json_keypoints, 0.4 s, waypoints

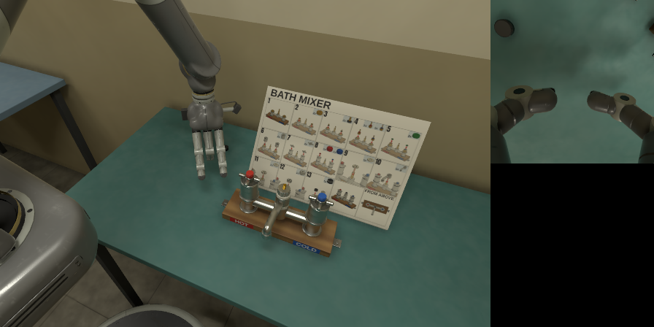R 582 44 79, -6 -5 -100, -76 -64 8, 31, tips 0 -28 158, 30 124 157, 0 26 160, -30 123 158. Camera 72 -367 661, 62 34 -70, 49 -87 1
{"arm": {"points": [589.6, 49.5, 198.6, 601.6, 60.1, 76.9, 562.6, 27.2, 81.0], "thumb": [0.0, -28.3, 157.9], "index": [30.3, 124.4, 157.3], "middle": [0.0, 26.2, 159.9], "ring": [-30.3, 123.3, 158.3]}}

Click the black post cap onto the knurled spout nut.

{"arm": {"points": [691.8, 60.6, 161.1, 702.9, 72.0, 39.4, 667.5, 35.3, 43.5], "thumb": [0.0, -27.9, 157.7], "index": [30.3, 124.6, 157.2], "middle": [0.0, 26.9, 160.1], "ring": [-30.3, 125.5, 156.8]}}
